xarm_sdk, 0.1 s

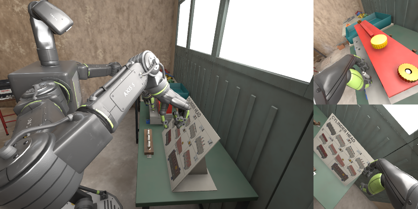R 413 -328 1135, -1 0 -100, 100 1 -1, 25, tips 15 27 124, 24 67 126, 6 67 125, -10 40 66, -21 39 60. L 540 239 926, 25 -7 -97, -26 -97 0, 29, tips 15 -25 125, 24 -70 125, 7 -69 126, -10 -40 66, -21 -39 60. Base. Camera 204 -732 1403, 32 86 -40, 94 -34 3
right.set_servo_cartesian([412.6, -328.0, 1135.4, -179.7, 0.0, 90.3])
right.set_gripper_position(219)
right.move_thumb(14.7, 27.0, 124.2)
right.move_index(24.1, 66.8, 125.6)
right.move_middle(6.1, 66.6, 125.4)
right.move_ring(-9.9, 39.9, 65.9)
right.move_little(-21.2, 38.8, 59.6)
left.set_servo_cartesian([539.8, 238.6, 926.3, -179.9, -15.1, -15.2])
left.set_gripper_position(259)
left.move_thumb(15.2, -25.2, 124.5)
left.move_index(23.9, -69.6, 125.3)
left.move_middle(6.5, -69.3, 125.7)
left.move_ring(-9.8, -40.0, 66.3)
left.move_little(-21.4, -39.2, 59.7)
base.move(0.0, 0.0, 0.0)

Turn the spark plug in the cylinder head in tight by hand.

right.set_servo_cartesian([412.7, -326.6, 1135.7, -179.7, 0.1, 90.3])
right.set_gripper_position(220)
right.move_thumb(14.6, 27.1, 124.2)
right.move_index(24.2, 67.1, 125.6)
right.move_middle(6.1, 67.1, 125.5)
right.move_ring(-10.0, 39.9, 65.7)
right.move_little(-20.9, 38.8, 59.6)
left.set_servo_cartesian([534.7, 250.5, 926.0, -180.0, -15.2, -15.2])
left.set_gripper_position(267)
left.move_thumb(15.4, -24.2, 124.2)
left.move_index(23.8, -70.4, 125.3)
left.move_middle(6.0, -69.8, 125.3)
left.move_ring(-9.9, -40.1, 65.5)
left.move_little(-20.9, -39.3, 59.2)
base.move(-0.1, -0.1, 0.0)
